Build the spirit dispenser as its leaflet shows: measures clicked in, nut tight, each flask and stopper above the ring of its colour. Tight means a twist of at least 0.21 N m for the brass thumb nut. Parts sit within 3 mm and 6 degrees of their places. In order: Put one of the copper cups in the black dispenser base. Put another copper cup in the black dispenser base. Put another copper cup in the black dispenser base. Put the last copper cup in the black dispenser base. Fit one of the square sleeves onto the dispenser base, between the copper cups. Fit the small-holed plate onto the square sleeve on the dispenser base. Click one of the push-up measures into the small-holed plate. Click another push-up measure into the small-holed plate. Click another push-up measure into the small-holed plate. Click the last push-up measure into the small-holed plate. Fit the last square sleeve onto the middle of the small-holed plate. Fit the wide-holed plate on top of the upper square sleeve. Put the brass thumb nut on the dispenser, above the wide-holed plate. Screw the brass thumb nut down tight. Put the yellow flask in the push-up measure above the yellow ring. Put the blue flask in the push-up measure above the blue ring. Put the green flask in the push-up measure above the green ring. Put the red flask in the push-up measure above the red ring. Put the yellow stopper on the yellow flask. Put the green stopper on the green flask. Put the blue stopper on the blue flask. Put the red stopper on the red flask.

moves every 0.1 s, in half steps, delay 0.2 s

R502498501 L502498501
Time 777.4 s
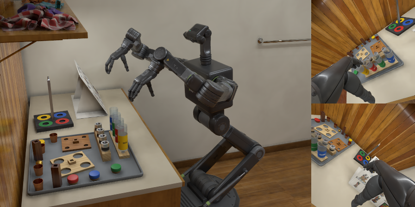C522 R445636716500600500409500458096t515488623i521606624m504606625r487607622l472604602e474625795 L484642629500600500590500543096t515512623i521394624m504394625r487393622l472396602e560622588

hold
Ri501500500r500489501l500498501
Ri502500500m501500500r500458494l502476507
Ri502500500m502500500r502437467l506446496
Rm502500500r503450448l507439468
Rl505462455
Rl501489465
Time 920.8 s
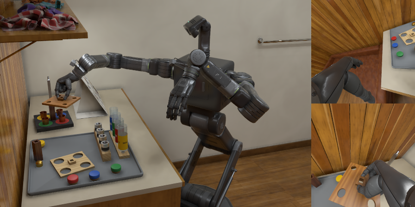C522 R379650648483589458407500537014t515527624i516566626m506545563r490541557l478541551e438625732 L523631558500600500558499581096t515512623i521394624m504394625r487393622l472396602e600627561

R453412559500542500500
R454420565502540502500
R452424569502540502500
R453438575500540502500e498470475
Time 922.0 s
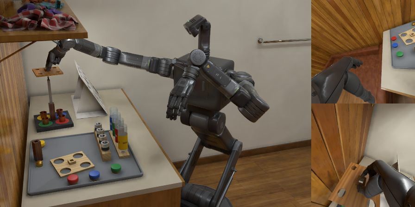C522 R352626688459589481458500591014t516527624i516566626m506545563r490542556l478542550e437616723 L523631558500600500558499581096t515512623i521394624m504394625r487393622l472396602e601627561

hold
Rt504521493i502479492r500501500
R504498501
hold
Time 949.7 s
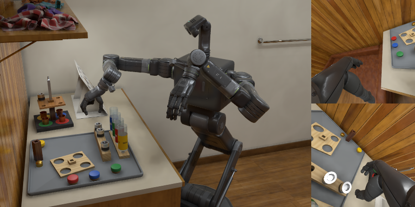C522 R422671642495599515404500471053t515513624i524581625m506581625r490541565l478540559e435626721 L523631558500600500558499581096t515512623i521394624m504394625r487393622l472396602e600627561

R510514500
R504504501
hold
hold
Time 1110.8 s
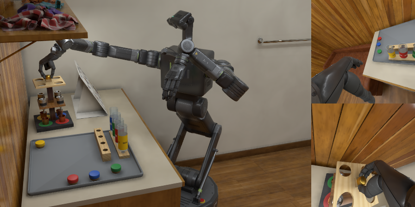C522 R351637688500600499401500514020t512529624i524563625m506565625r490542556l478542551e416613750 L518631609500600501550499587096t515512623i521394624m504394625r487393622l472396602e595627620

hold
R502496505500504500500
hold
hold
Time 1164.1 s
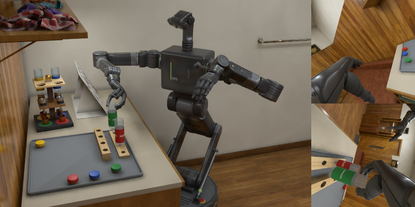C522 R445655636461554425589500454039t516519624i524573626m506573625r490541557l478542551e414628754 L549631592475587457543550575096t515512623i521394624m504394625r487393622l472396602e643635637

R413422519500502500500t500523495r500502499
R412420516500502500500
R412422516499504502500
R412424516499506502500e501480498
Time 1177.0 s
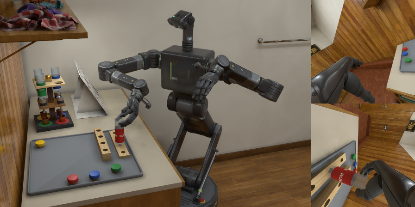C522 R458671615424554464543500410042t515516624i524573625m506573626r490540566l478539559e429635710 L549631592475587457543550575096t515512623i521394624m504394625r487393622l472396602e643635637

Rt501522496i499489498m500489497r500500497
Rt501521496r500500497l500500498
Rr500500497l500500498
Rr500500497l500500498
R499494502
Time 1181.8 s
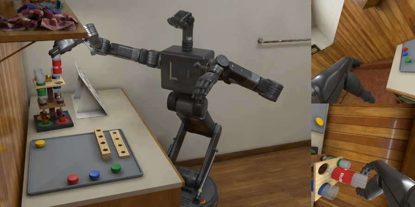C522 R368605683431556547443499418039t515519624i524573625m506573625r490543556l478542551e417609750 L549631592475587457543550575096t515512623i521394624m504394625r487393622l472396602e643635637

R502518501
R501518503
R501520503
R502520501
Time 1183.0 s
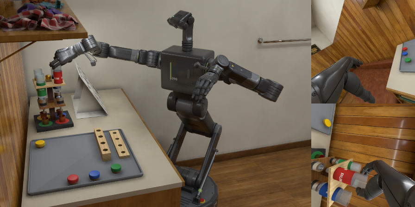C522 R368621682432557547443499418039t515519624i524573625m506573625r490543556l478542551e416615754 L549630592475587457543550575096t515512623i521394624m504394625r487393622l472396602e643635637

R502528501
R502522501
R502518501
R502518501
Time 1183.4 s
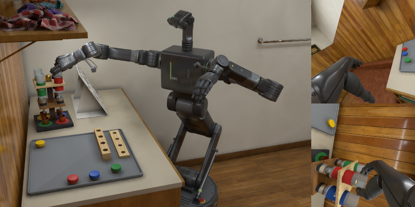C522 R367629682432557547443499418039t515519624i524573625m506573625r490543556l478542551e415618756 L549631592475587457543549575096t515512623i521394624m504394625r487393622l472396602e643635637

R502516501
R502512501
R502504501
R501502503t503521495m499489497
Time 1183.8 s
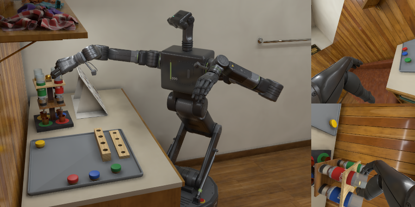C522 R368633682432557547443499418039t515519624i524573625m506573625r490543556l478542551e415619756 L549631592475587457543550575096t515512623i521394624m504394625r487393622l472396602e643635637

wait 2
Rt501511498i500494499m500494498
R499500502500498500500t499500500i501500500m501500500
Rt500499500i500501500m501501500
Rt500499500i500502500m500502500
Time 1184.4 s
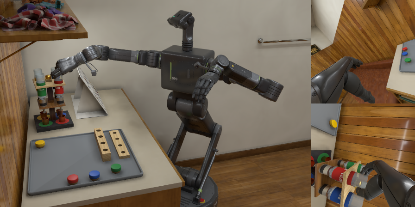C522 R368634682432557546443499418039t515519624i523573625m506573625r490543556l478542551e415620756 L549631592475587457543550575096t515512623i521394624m504394625r487393622l472396602e643635637

R502498501t501499500i499502500m500502500
R502496501t501498500i500503500m500503500
Rt500492500i500508500m500508500r500498503l500499503
Rt500492500i500508500m500509500r500499503
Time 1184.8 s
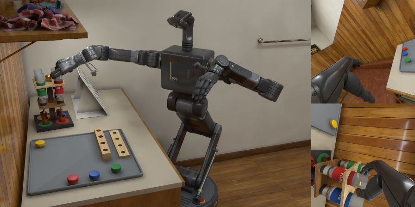C522 R367634682432557546444499417044t515517624i524576625m506575625r490543556l478542551e415620757 L549631592475587457543550575096t515512623i521394624m504394625r487393622l472396602e643635637

Ri500506500r500498506l501498506
Rt500498500l501499503
Rl500500502
R501484503r500500502l500500502
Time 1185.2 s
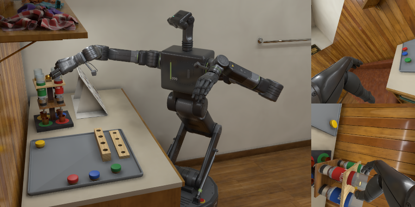C522 R367634682432557546444499417060t515509624i524584625m506585625r490541561l478540555e415620757 L549631592475587457543550575096t515512623i521394624m504394625r487393622l472396602e643635637

R501458503r500500502
R502430501r500500502
R503412499r500500502l500500502
R502410501e507462479
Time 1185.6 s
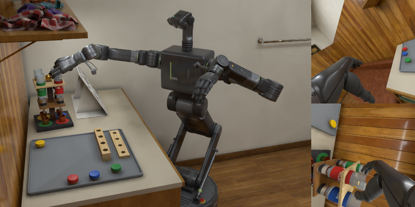C522 R367630682432557546444499417061t515509624i524584625m506585625r490541564l478540557e415619756 L549631592475587457543550575096t515512623i521394624m504394625r487393622l472396602e643635637

R504424502e507466483
R503450504r500499501l501500501e505476487
R502476501
hold
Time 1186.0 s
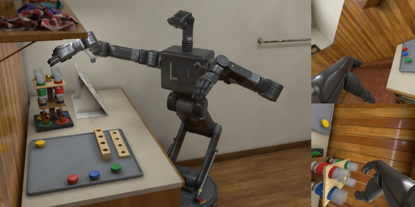C522 R367614682432557546444499417061t515509624i524584625m506585625r490541565l478539559e416612753 L549631592475587457543550575096t515512623i521394624m504394625r487393622l472396602e643635637

hold
hold
B500501500
B504505500
B512514498
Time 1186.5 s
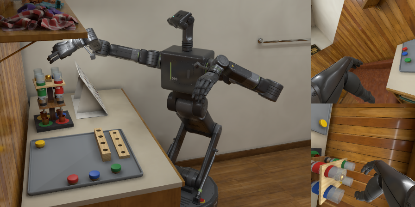C522 R367611682432557546444499417061t515509624i524584625m506585625r490540566l479539560e416611752 L549631592475587457543550575096t515512623i521394624m504394625r487393622l472396602e643635637

R504498497 B522524497
B530533496
B537540496
B542547494
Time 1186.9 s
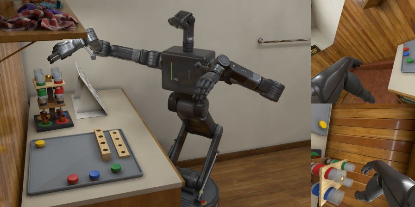C522 R370611677432557546443499418061t515509624i524584625m506585625r490540566l479539560e420611742 L550630585475587457544550575096t515512623i521394624m504394625r487393622l472396602e646635626

B544549494
B545550494
B544548494
B541546494
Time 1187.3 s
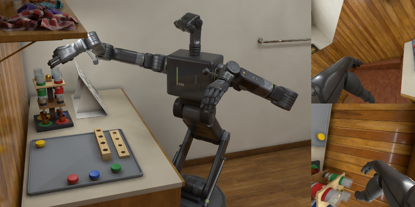C522 R377611653433557547442499419061t515509624i524584625m506585625r490540566l479539560e428611719 L556631559474587458545549574096t515512623i521394624m504394625r487393622l472396602e652635599

B535540495
B528532497
B520523498
B511512498
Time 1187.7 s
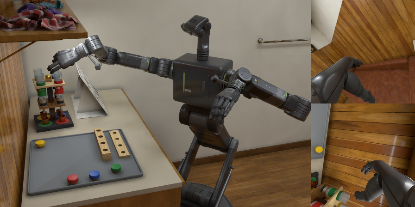C522 R383612634433557548441499419061t515509624i524584625m506585625r490540566l479539560e434611703 L561631538474587458546549574096t515512623i521394624m504394625r487393622l472396602e656635580

hold
hold
hold
hold
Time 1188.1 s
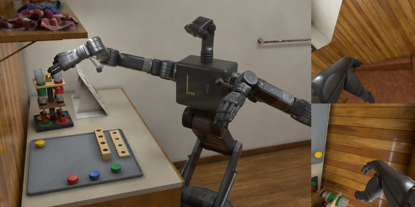C522 R385611628434557549440499420061t515509624i524584625m506585625r490540566l479539560e436611697 L562631530473587458546549573096t515512623i521394624m504394625r487393622l472396602e658635571

hold
hold
hold
hold
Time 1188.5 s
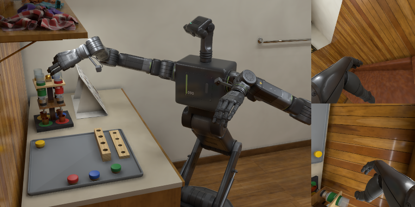C522 R385611629434557549440499420061t515509624i524584625m506585625r490540566l479539560e436611696 L562631531473587458546550573096t515512623i521394624m504394625r487393622l472396602e658635572

hold
E491501
E469501
E443502
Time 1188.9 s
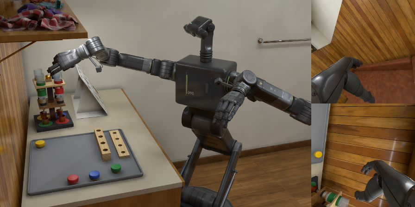C522 R385611628434557549440499420061t515509624i524584625m506585625r490540566l479539560e436611696 L562631531473587458546550573096t515512623i521394624m504394625r487393622l472396602e658635572

E427503
E434503
hold
hold
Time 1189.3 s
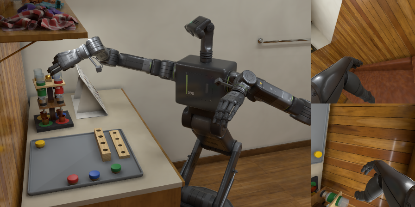C522 R385611628434557549440499420061t515509624i524584625m506585625r490540566l479539560e436611696 L562631531473587458546550573096t515512623i521394624m504394625r487393622l472396602e658635572

hold
hold
hold
hold
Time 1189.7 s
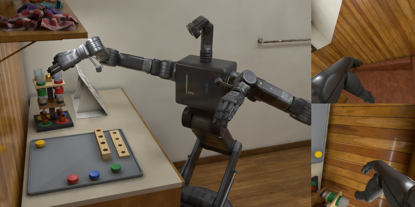C522 R385611628434557549440499420061t515509624i524584625m506585625r490540566l479539560e436611696 L562631531473587458546550573096t515512623i521394624m504394625r487393622l472396602e658635572

hold
R491516493497506496500
R480536485491514489500
R471554478486522484500
R467560478482526482500
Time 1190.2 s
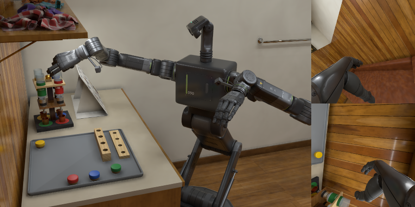C522 R384614628436559549438499421061t515509624i524584625m506585625r490540566l479539560e436612695 L562630531473587458546550573096t515512623i521394624m504394625r487393622l472396602e658635572

R468558480480528481500
R470554484478528481500
R473550489478528483500
R475548491478528483500
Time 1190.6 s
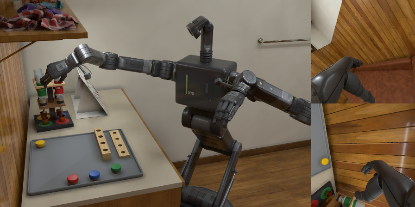C522 R377626623454573551425499434061t515509624i524584625m506585625r490540566l479539560e436614687 L562631531474587458546549573096t515512623i521394624m504394625r487393622l472396602e658635572

R477544491476528485500
R477544493473528487500
R478544495473528489500
R480544497475528489500
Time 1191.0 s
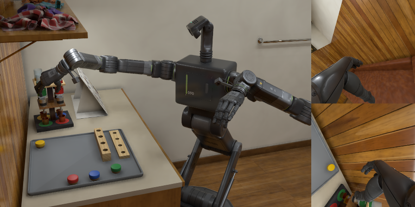C522 R373637621474585546413500451061t515509624i524584625m506585625r490540566l479539560e437617680 L562631531473587458546550573096t515512623i521394624m504394625r487393622l472396602e658635572

R480544497475528491500e502508484
R480544497473528493500
R482544500473530493500
R484546500471530492500
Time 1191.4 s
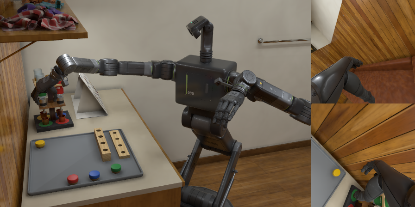C522 R369647619489593534405500469061t515509624i524584625m506585625r490540566l479539560e438620676 L562631531473587458546550573096t515512623i521394624m504394625r487393622l472396602e658635572

R484546500470528496500
R484546502472528498500
R485546504472528498500
R485546504472530498500
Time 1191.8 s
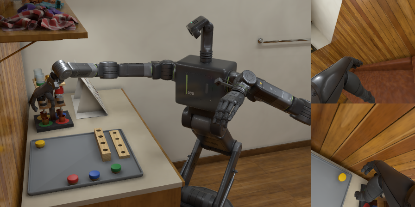C522 R366657618498599516401499489061t515509624i524584625m506585625r490540566l479539560e438624676 L562631531473587458546550573096t515512623i521394624m504394625r487393622l472396602e658635572

R485548504472528500500
R488550500471528502500
R488552502471528504500
R488554502471530506500
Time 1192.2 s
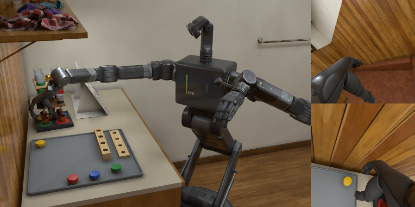C522 R362668617499600494401500511061t515509624i524584625m506585625r490540566l479539560e437631679 L562631531473587458546550573096t515512623i521394624m504394625r487393622l472396602e658635572

R488558500473530507500
R488560498473528507500
R488564498473528509500
R490562499475526509500e503530510
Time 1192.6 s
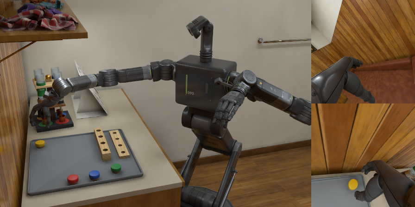C522 R359678617493597478404500529061t515509624i524584625m506585625r490540566l479539560e436636682 L562631531473587458546550573096t515512623i521394624m504394625r487393622l472396602e658635572

R494554499481520510500e501524506
R496536499487514506500
R500520500494508503500
R502506498
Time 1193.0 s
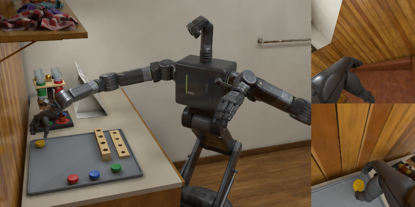C522 R357690616483592465410500544061t515509624i524584625m506585625r490540566l479539560e437643684 L562631531473587458546549573096t515512623i521394624m504394625r487393622l472396602e658635572

R502502500
hold
hold
hold
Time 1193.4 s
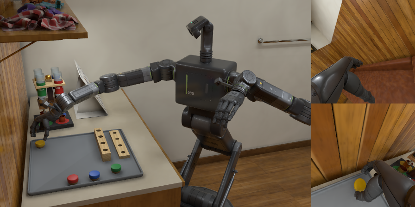C522 R357692616481591464411500546061t515509624i524584625m506585625r490540566l479539560e437644684 L562631531473587458546550573096t515512623i521394624m504394625r487393622l472396602e658635572

R502510502t500503500i500499500m500499500
R504524502t501509500i500496500m500496499r500501498l500500498
R504534502t500504500i500498500m500498500r500500499l500500499
R502530500500500502500t500498500i500501500r500500501
R502526500t500496500i500502500r500500501l500500501
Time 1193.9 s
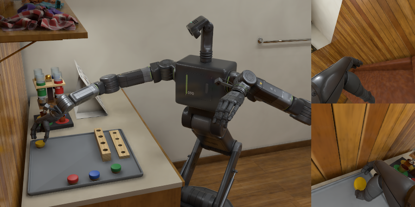C522 R357696616482591464411500546054t515514624i524582625m506583625r490540565l479539559e437646684 L562631531473587458546550573096t515512623i521394624m504394625r487393622l472396602e658635572

R502518502t500497500i500501500
R502508502
hold
R502498500
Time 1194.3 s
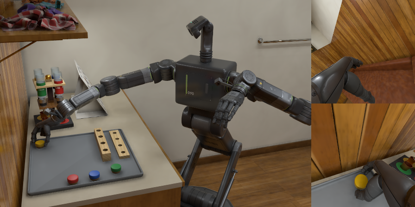C522 R357701616481591464411500546057t515511624i524583625m506583625r490540566l479539560e438648683 L562631531473587458546549573096t515512623i521394624m504394625r487393622l472396602e658635572

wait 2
Rt500505500i500495500m500495500
hold
Rt500505500i500495500m500495500
Rt500504500i500495500m500495500
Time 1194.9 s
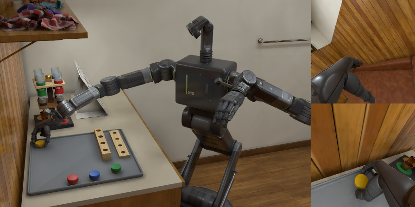C522 R357701616481591464411500546051t515514624i524580625m506579625r490540566l479539560e438648683 L562631531473587458546550573096t515512623i521394624m504394625r487393622l472396602e658635572

Rt500504500i500495500m500495500
Rt500504500i500495500m500495500
Rt500504500i500495500m500495500
Rt500499500i500495500m500500499
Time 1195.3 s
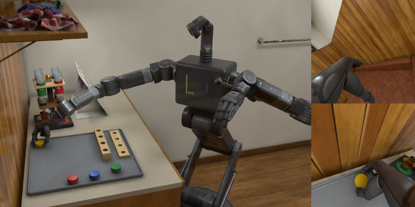C522 R357701616481591464411500546042t515517624i524575625m506575626r490540566l479539560e438648683 L562631531473587458546550573096t515512623i521394624m504394625r487393622l472396602e658635572

Rt500505499i500498500m500498499
Rt501514498i499496499m500494498r500500497l500500498
Rt501521496i499493498m500491498l501500497
Rt501519496i499492498r500500497
Rt501520496i499490498m500490497r500500497l501501498
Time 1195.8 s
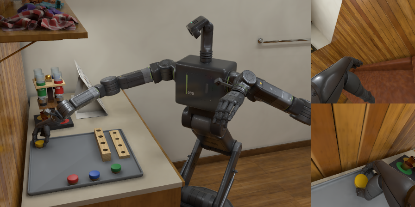C522 R357701616481591464411500546039t515519624i524573626m506573625r490540565l478539559e438648683 L562631531473587458546549573096t515512623i521394624m504394625r487393622l472396602e658635572

Rm500489497r500500497l500500498
Rr500500497l500500498
Rt501521495i499490498r500500497l500500498
Rl500501498
R502494500t501522495i499490498m499489497r500501497l500501498
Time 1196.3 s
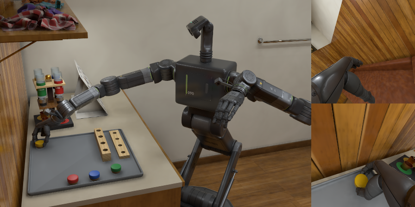C522 R357701616481591464411500546038t515519624i524572625m506572625r490540561l479540555e438648683 L562631531473587458546550573096t515512623i521394624m504394625r487393622l472396602e658635572

R502470502i499489498l500501498
R501442504l500501498
R502412512500502500500t502522495r499501499
R505396523
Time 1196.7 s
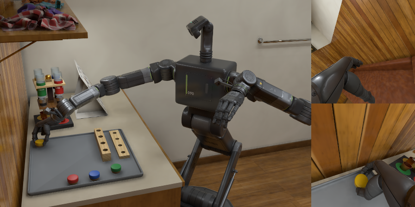C522 R357698616481591464411500546038t515519624i524572625m506572625r490541557l478541552e438648683 L562631531473587458546549573096t515512623i521394624m504394625r487393622l472396602e658635572

R506388531500504500500e487454537
R503386539500504500500r500502499e489452537
R503388539500504500500
R503388541500504500500
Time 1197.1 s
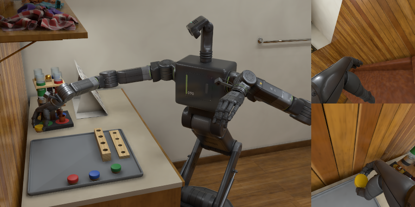C522 R357676621480591464412499548038t515519624i524572625m506572625r490542556l478542551e435638691 L562631531473587458546550573096t515512623i521394624m504394625r487393622l472396602e658635572

R505390543500504500500
R502390545500504500500
R500392548500506500500
R498392548
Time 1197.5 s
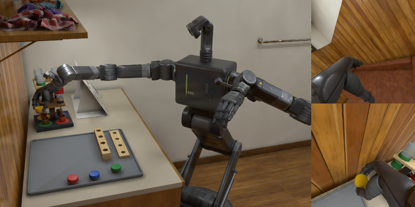C522 R358654630479591465414499551038t515519624i524572625m506572625r490543556l478542551e434631697 L562631531473587458546549573096t515512623i521394624m504394625r487393622l472396602e658635572

R495396554500504500500e500458512
R490400559502504500500e503458510
R485406567502504500500e503458510
R481414574500504500500
